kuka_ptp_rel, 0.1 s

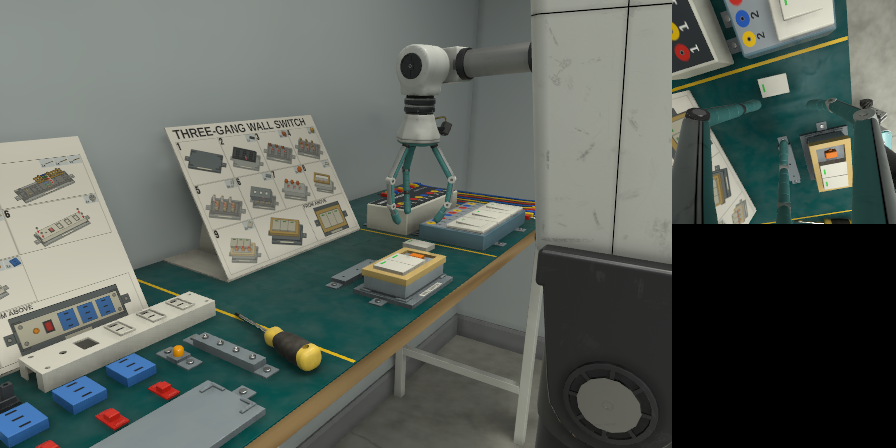R joints 37 77 -39 76 -100 85 39, 465 -583 85, 0 0 -100, -71 70 0, 79, tips 0 -46 199, 40 23 199, -40 23 199. Torso joints 397. Base. Camera -28 354 359, 57 -77 -27, -80 -59 1

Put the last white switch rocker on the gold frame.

PTP_REL {A1 0.37, A2 -0.56, A3 -0.11, A4 -1.38, A5 -0.43, A6 0.05, A7 -2.87}
GRIP(79.6)
